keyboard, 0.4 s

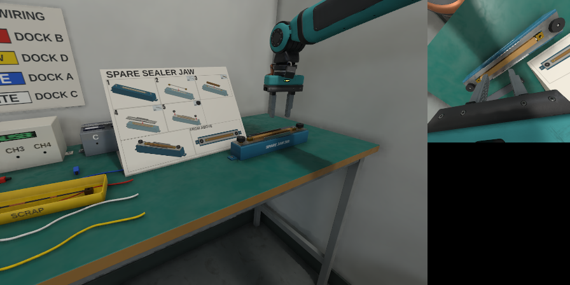R 219 158 652, 0 100 -1, -100 0 -9, 42. Camera 278, 0 37 93, 100 1 0

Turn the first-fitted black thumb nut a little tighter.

> d48 f8 w27 q41
